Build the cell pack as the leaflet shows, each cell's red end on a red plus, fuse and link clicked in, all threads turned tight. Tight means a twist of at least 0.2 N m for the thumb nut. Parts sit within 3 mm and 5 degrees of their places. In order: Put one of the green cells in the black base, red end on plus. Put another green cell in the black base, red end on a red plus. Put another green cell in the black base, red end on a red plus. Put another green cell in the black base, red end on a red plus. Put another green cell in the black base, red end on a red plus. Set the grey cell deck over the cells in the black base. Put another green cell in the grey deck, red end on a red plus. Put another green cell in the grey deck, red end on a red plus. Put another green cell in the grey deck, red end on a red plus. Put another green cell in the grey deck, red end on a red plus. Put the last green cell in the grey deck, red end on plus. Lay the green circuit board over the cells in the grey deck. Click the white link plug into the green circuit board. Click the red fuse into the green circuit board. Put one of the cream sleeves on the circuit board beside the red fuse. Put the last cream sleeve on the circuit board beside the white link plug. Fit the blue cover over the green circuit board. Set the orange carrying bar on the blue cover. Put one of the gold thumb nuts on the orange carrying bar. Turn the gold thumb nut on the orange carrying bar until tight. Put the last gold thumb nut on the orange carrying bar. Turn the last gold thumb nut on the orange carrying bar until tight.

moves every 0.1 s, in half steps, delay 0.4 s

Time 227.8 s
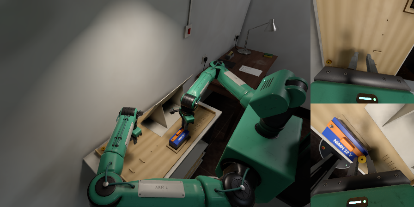C542 R550706416500600500477500597024e607643490 L473701387500600501575500434025e469637294

R503498500498620501500
R503498500497622500500e504492502
R503498500497622500500
R504498502500620500500
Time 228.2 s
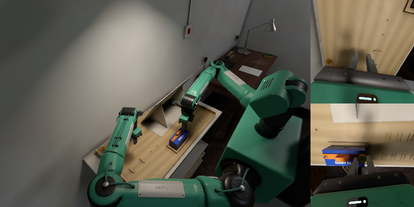C542 R550706416500600500550500587024e607641489 L473701387500600501575500434025e469637294

R504498502500622500500
R504498502500622500500e499496498
R506498501499622498500
R506498501499622498500e500488497
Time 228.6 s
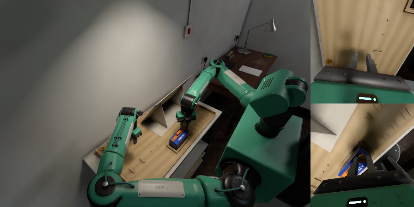C542 R549706416500600499599500517024e607640489 L473701387500600501575500434025e469637294

R506500501499620498500
R506498501499622498500
R506498501499620498500
R506500501499620498500e499492498
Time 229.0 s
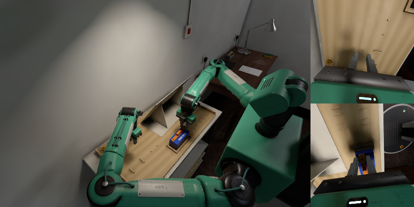C542 R549706416500600499567500426024e607639489 L473701387500600501575500434025e468637294

R504500499499620498500
R506500498499620498500
R506500498499620498500
R504500499497620500500e502492499
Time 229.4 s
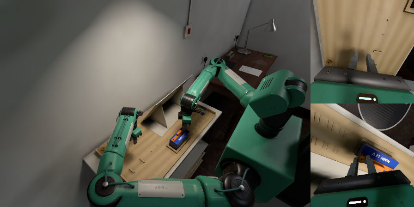C542 R549706416500600500484500401024e607638489 L473701387500600501575500434025e469637294

R504500499497618500500
R503500497500596500500
R503500497500570500500
R503500497500538500500
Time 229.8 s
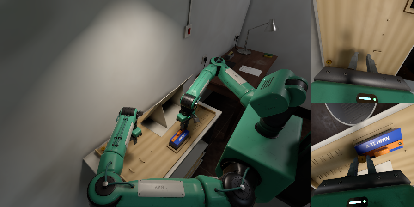C542 R549706417500600500420500441024e607636488 L473701387500600501575500434025e468637294

hold
hold
hold
R503500497500476500510
